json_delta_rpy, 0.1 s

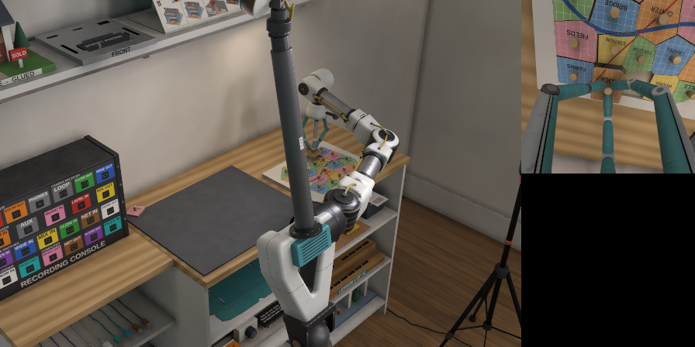R 561 -661 58, 7 1 -100, 30 95 3, 8, tips 0 -10 199, 8 5 199, -10 5 199. Base. Camera -839 1088 1332, 59 -61 -53, -72 -69 0

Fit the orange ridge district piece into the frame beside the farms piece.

{"arm": {"position": {"x": -0.5, "y": 0.2, "z": -4.3}, "grip": 0.00}}
